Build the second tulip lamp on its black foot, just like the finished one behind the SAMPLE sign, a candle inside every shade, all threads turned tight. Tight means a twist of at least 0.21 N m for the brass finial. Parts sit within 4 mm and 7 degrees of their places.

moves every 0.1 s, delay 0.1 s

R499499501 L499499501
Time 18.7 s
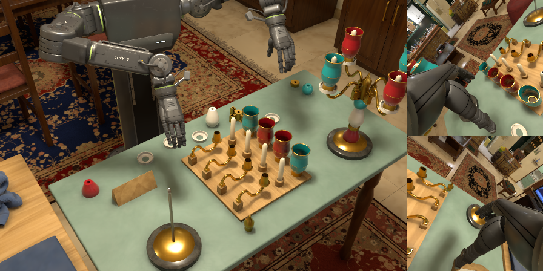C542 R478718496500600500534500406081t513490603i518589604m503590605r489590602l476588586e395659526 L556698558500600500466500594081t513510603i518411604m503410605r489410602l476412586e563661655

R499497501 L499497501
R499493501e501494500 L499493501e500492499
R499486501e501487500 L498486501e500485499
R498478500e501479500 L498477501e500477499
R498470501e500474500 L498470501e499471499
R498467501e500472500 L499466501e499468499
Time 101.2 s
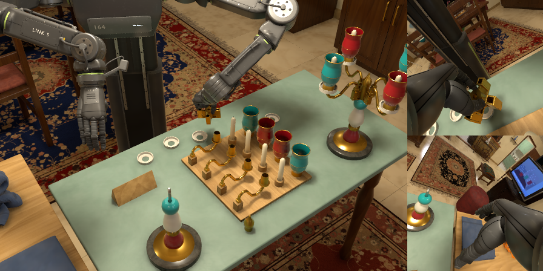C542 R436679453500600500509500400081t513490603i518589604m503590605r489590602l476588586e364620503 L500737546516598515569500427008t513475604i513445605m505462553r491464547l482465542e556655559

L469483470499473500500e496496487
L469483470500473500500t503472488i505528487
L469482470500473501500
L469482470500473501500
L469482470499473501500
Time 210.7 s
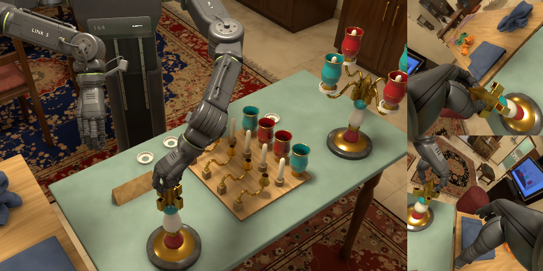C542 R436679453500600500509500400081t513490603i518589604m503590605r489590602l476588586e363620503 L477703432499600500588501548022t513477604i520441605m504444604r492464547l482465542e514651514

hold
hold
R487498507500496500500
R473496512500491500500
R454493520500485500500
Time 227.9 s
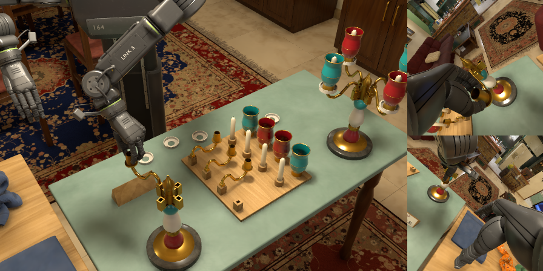C542 R391673472500600500557500418081t513490603i518589604m503590605r489590602l476588586e315627535 L451700454502600497423504564019t512478604i520445606m505447605r492464547l482465543e485620510

L501477501t500502500i500497500m500497500e500486505
L501468502t500509500i500492500m500490500r500501503l500501503
L501467502m500490500
L501476502t500505500i500494500r500502506l501502505
L501486501r500501503l500500503
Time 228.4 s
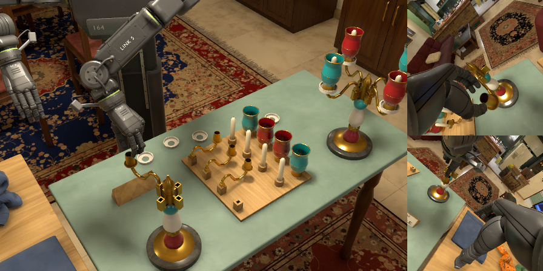C542 R391673472500600500557500418081t513490603i518589604m503590605r489590602l476588586e315628535 L451691454502600497423504564036t512485604i520437605m505437605r492465549l481466545e486614513

Ll500500503
Lr500500502
hold
Ll501500501
Lr500500502 B500500503
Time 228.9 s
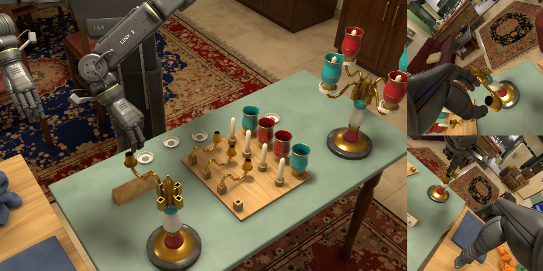C542 R391673472500600500557500418081t513490603i518589604m503590605r489590602l476588586e315628535 L451689454502600497423504564037t512486604i520436605m505436605r492466554l482466549e486613513

B500500511
Ll500501501 B500499524
B500499537
B500498549
B501498559
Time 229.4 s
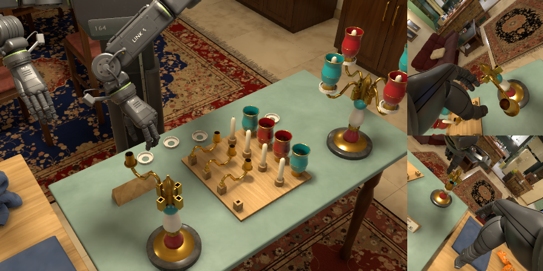C542 R403673469500600500565499424081t513490603i518589604m503590605r489590602l476588586e322627524 L465689456503600497417504556037t512486604i520436605m505436605r492466555l482467550e494613519

B501498567
B501498573
B500498578
B500498581
B500498580
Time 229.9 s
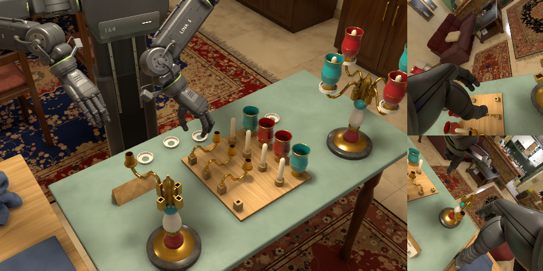C542 R436673466500600500583500444081t513490603i518589604m503590605r489590602l476588586e344627497 L499689470503600498405504532037t512486604i520436605m505436605r492466555l482467550e511613538

B501497578
B501497573
B500498566
B500499557
B500499547
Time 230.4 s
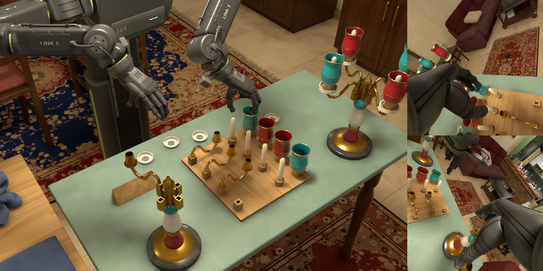C542 R468673471500600500594500466081t513490603i518589604m503590605r489590602l476588586e370628478 L528689491504600499400504508037t512486604i520436605m505436605r492466555l482467550e522613560

B501499536
B500499523
hold
hold
hold
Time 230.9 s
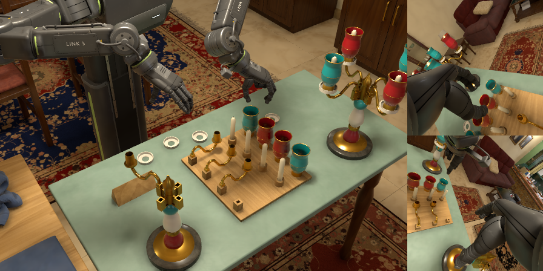C542 R477673474500600500596500473081t513490603i518589604m503590605r489590602l476588586e379628474 L535689498504600499400504500037t512486604i520436605m505436605r492466555l482467550e525613566

hold
hold
hold
hold
hold
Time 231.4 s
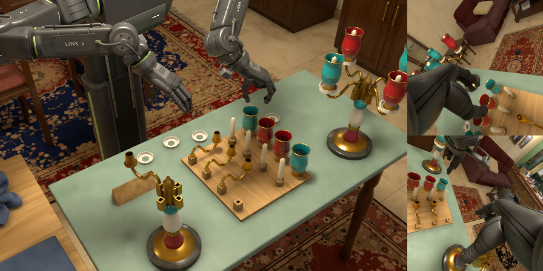C542 R477673474500600500596500473081t513490603i518589604m503590605r489590602l476588586e379628474 L535689498504600499400504500037t512486604i520436605m505436605r492466555l482467550e525613566

hold
Rr500499500
Ri501500500m501500500r500483501l501493503
Ri502500500r501456489l503469505
Rm502500500r502447464l506449489
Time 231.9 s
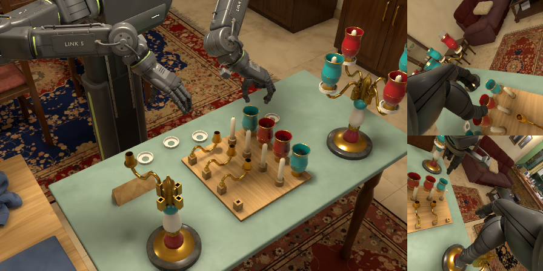C542 R477673474500600500596500473081t513490603i519589604m504590605r490570602l478577590e379628474 L535689498504600499400504500037t512486604i520436605m505436605r492466555l482467550e525613566

Rr502464455l505454464
Rr501487466l505477461
hold
Rr500500496l500500494
R501501503t500502501i500495501m500497500l500501497
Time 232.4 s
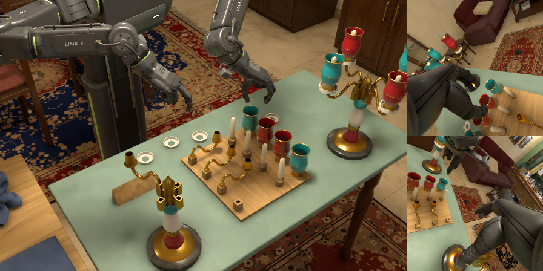C542 R477673474501600500596500473081t513489603i520589604m505590605r491533557l482532552e379628474 L535689498504600499400504500037t512486604i520436605m505436605r492466555l482467550e525613566

R504507509501497500500t500508501i500489501m500492500
R509516517502493500500t500511501i500486501m500488500
R515528527503488501500t500512501i500488500m500488500r500500499
R520538535504484501500t500512500i500489500m500488500
R524544540505481501500t500512500i500490500m500488500
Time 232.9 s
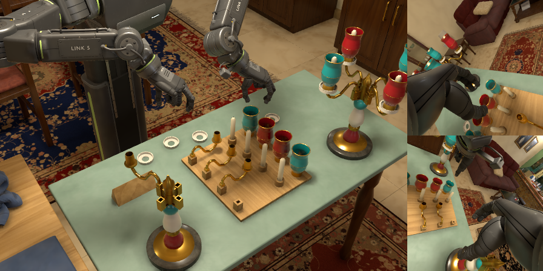C542 R480680480499600503599501483057t513503605i520571605m505575605r492533556l482533550e384629473 L535689498504600499400504500037t512486604i520436605m505436605r492466555l482467550e525613566

R525546542506480501500t500511500i500496500m500490500
R525547544506480501500t500504500i500496500m500495500e543513492
R525548544506480501500t500503500m500497500e547514494
R525548544506480500500t500506499i500495499m500496499
R526548544506480500500t500501500i500499500m500499500
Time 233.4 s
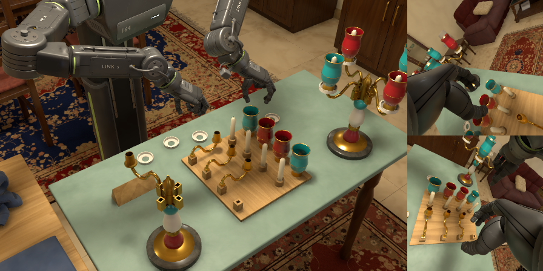C542 R490699497496599510599503511038t513514605i520564605m505564605r492533555l482533550e400634470 L535689498504600499400504500037t512486604i520436605m505436605r492466555l482467550e525613566

R525549544506480500500i500501500
R526549544505480500500t500498500
R526549545505480500500
R526548545505480500500
R526548545506480500500
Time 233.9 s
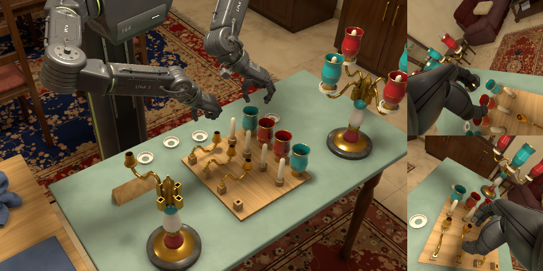C542 R500718514491598516593503538038t513514604i520565605m505564605r492533555l482533550e420646471 L535689498504600499400504500037t512486604i520436605m505436605r492466555l482467550e524613566

R525548544506480501500
R522546538505483500500e540544523
R517543531504486500500
R511538520
R505532511
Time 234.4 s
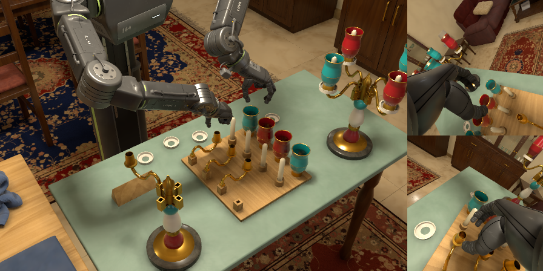C542 R509736528486597520582501557039t513514604i520565605m505564605r492533555l482533550e434663479 L535689498504600499400504500037t512486604i520436605m505436605r492466555l482467550e524613566

R502522505
hold
hold
hold
hold
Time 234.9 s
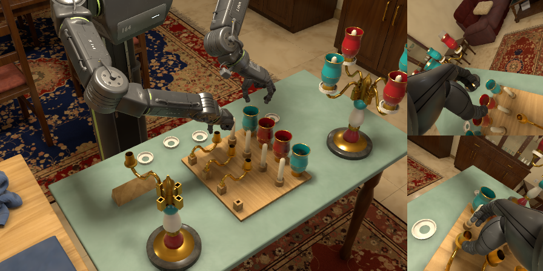C542 R509742529486597520581500558039t513514604i520565605m505564605r492533555l482533550e436667481 L535689498504600499400504500037t512486604i520436605m505436605r492466555l482467550e524613566

hold
R499508502500499500500
R499516502t500503500i500497500m500497500
R499523502t500509500i500492500m500491500
R500523501t500512500i500488500m500488500
R499516501t500511500i500489500m500490500
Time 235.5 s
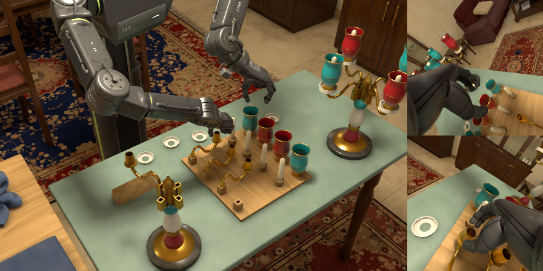C542 R509748529485597520581500559024t513521604i520558606m505557605r492533555l482533550e436672483 L535689498504600499400504500037t512486604i520436605m505436605r492466555l482467550e525613566

R499509501t500504499i500497499m500498499
Rt501509497i500498499m500497498r500501498l500500498
Rt501516494i499495497m499494496r500500497
Rt501517495i499493498m499493497l501500498
Rt501518495i499492498m500492497r500500498l501500498
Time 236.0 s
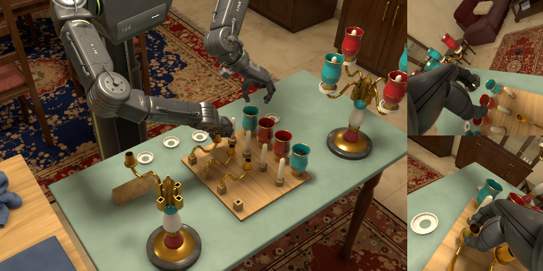C542 R509750529486597520581500559017t513524604i520554605m505553604r492533553l482533548e436673484 L535689498504600499400504500037t512486604i520436605m505436605r492466555l482467550e525613566

Rt501517495r500500498
R500498501r500500498l500500498
R500490501r500500498l500500498
R500480501e502486494
R500471502r500500498l500501498e501479491
R500466502
